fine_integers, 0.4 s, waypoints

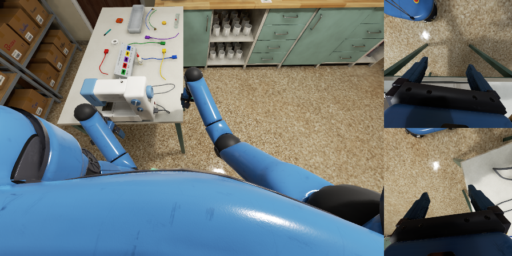R 539 68 918, 0 0 -100, 0 100 0, 94. L 324 461 887, 0 0 -100, 0 100 0, 94. Camera 90 9 1620, 41 6 -91, 14 -99 0
53891,6805,91814,-11,31394,15,9400,32376,46144,88736,-20,-31410,-35,9400

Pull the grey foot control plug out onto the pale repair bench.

53854,6789,90263,-12,31396,15,9400,32394,46145,87229,-20,-31410,-34,9400
